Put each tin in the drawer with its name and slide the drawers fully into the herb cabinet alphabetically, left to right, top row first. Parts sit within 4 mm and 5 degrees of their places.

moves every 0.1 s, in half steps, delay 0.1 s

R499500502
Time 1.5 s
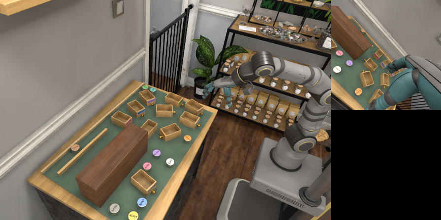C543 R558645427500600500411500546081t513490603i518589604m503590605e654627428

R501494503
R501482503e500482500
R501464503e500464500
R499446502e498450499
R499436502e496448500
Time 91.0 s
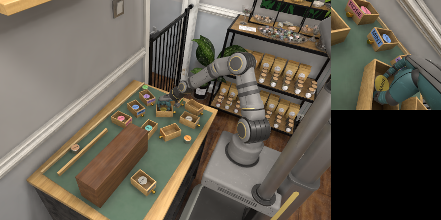C543 R511726499500600500410500544020t513517604i513561605m505538553e583624461

Rt500499500i500501500
Rt500499500i500501500
Rt500498500i500502500
Rt500498500i500502500
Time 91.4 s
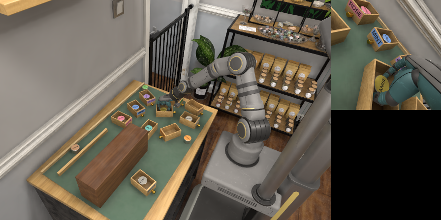C543 R512726499500600500410500544023t513515604i513563605m505538553e583624461

Rt500496500i500505500m500500501
Ri500504500m500499505
Rt500498500m500500505
Rm500500505
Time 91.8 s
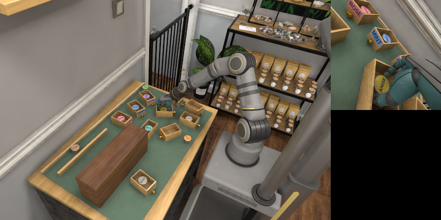C543 R512726499500600500410500544028t513511604i513567605m505537556e583624461

Rm500500505
R500490500
R499480502500502500500m500500503
R495464511499504502500m500500502
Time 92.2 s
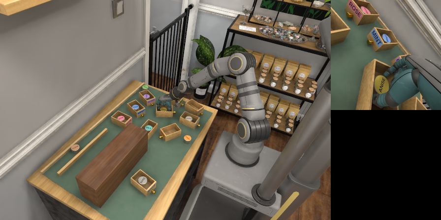C543 R512725499500600500410500544028t513511604i513567605m505537561e583623460

R486456525498508503500
R473454549497514505500
R460460572495522508500
R450470592492528512500
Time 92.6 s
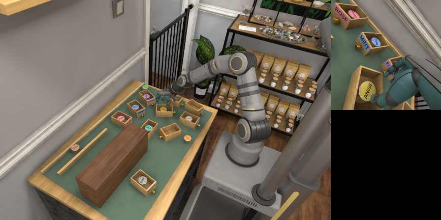C543 R508717506497600498414498550028t513511604i513567605m505537562e581622459

R445478603493532515500
R442486608495532516500
R439492608496534517500
R439500608496534517500
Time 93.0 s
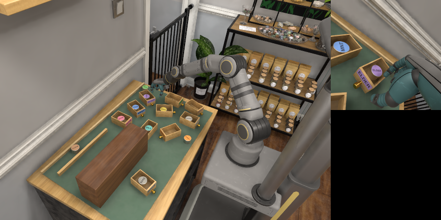C543 R499714522489599495424495564028t513511604i513567605m505537562e576628462

R439504608496536517500
R443508603497534515500
R448512595500532514500
R459524574501524513500
